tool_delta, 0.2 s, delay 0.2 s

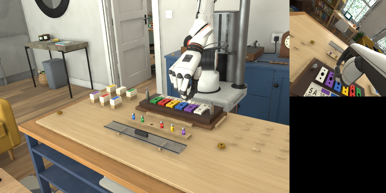R 153 405 949, -3 100 -2, -62 -4 -78, 0, tips 24 52 154, 26 79 157, 9 64 89, -14 61 80, -31 59 73. Base. Camera 1358, -3 37 93, 100 7 0

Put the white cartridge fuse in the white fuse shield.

R532464517501501499500t504525487i506473483m500500500r500500500l501500500
